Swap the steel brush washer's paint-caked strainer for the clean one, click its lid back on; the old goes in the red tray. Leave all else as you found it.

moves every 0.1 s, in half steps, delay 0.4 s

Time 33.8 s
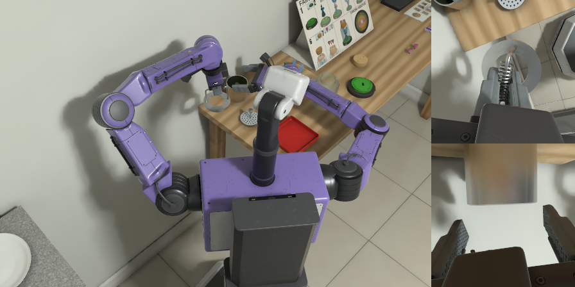C550 R515803586419541541463518409094e623792509 L495770532512596526519523405014e428720461

R503494497543452436500e465462520
R503494497540448436500
R502494499536446437500
R503494497534442439500e455470518
R502494499531440438500
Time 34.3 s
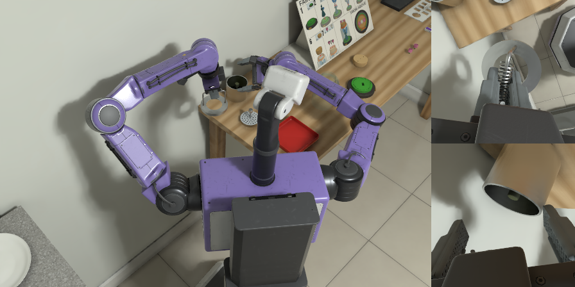C550 R516802586432562538506557418094e619784513 L493769528513596525516523404014e423723460

R500496497528436441500
R500496497526434441500
R500496497523432444500e436474515
R497494497518430445500
R497496497514430446500
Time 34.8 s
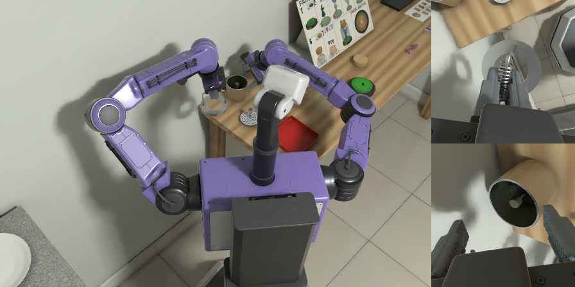C550 R517801586449580532560560447094e610777517 L493769528513596525517523404014e423723460

R496494498511428448500
R496496498508426448460e420478503
R496496498503426452460
R495496497502428456460
R494498500500442466480
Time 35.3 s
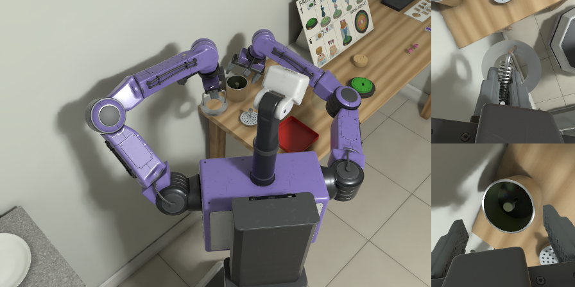C550 R516800585469592524594533493094e598771520 L493769528513596525517523404014e423724460

R494498500499458474500
R497498500500476484500
hold
hold
R500500500500500500500
